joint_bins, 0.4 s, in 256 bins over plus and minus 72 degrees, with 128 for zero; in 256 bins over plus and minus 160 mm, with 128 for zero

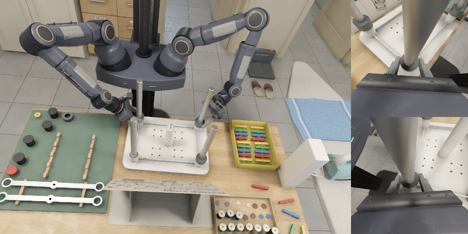R joints 19 58 27 116 0 23 -106, 345 8 83, -21 68 -71, 96 29 0, 49. L joints 72 36 24 121 37 29 -144, 351 311 84, 41 -57 -71, -81 -59 0, 49. Torso joints 581. Base. Camera 1086 65 1061, -61 10 -79, 0 99 13

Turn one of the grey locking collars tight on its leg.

135 127 132 145 137 93 137 107 105 134 115 104 91 163 135 105 128 128 128 128
